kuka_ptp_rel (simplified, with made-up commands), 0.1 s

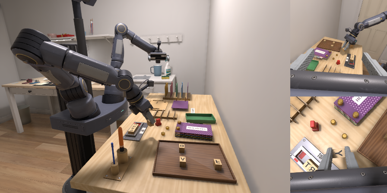R joints 54 36 61 113 135 -37 -26, 474 -189 866, 30 40 -86, 80 -60 0, 27. L joints 37 1 3 111 61 88 60, 387 227 1102, 37 -92 -16, -93 -38 4, 110. Torso joints 437. Base. Camera 719 -820 1172, -37 88 -28, 93 38 -4

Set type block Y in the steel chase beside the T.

R: PTP_REL {A1 1.03, A2 1.68, A3 2.52, A4 0.53, A5 0.64, A6 -3.19, A7 -5.53}
R: GRIP(23.3)
